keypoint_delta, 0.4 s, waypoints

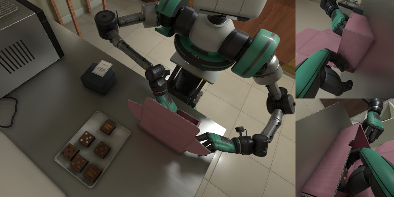R 120 660 286, -22 92 -33, 84 0 -55, 41, tips 15 19 124, 24 77 125, 6 74 125, -10 42 58, -22 41 52. L 253 651 151, -64 70 -32, 75 46 -49, 30, tips 15 -24 124, 24 -69 125, 6 -69 125, -10 -40 66, -22 -39 60. Base. Camera 1586, 7 86 51, 100 -8 0

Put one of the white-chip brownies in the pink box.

R524502484512499491488499507t500501500i499499500m500502500r500499503l500500502 L500500500497498502504502498t500500500i500500500m500500500r500500500l500500500 B500500500
